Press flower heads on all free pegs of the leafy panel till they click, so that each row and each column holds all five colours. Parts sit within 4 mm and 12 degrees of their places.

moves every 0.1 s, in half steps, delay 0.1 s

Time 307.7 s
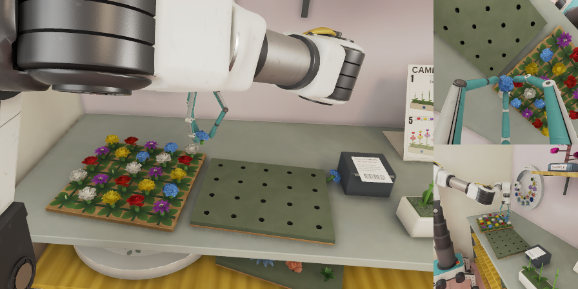C531 R486617457500600500400500494038t500475699i523513699m479512699e540545386

R367498485i498499499e440516547
R367498485m501498500e434516546
R367498485e428520545
R367496485e422518544
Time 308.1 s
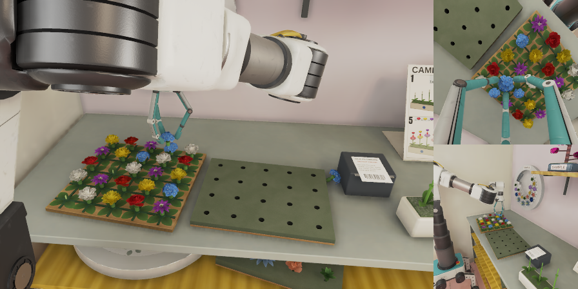C531 R465617455500600500400500494038t500475699i522513699m478512699e531547392

R367498485i499500500m502499500e418516544
R375498486
R386498488m502500499
R409498489i499499500
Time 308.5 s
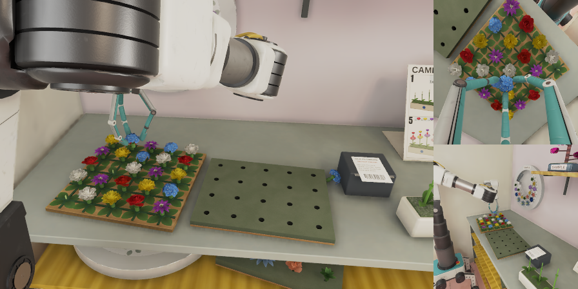C531 R442617453500600500400500494038t500475699i522513699m478512700e516550400

R432496493
R457498493
R474498496i498499500
hold
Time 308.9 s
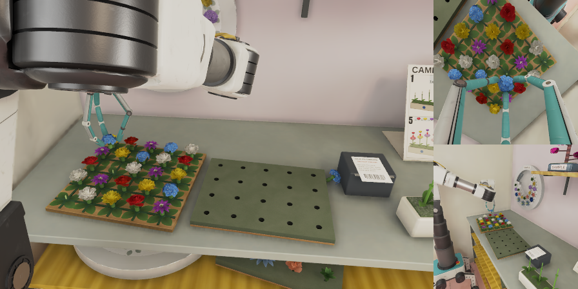C531 R428617452500600500400500494038t500475699i523513699m479512699e506551404

hold
hold
Rm501499500
hold
hold
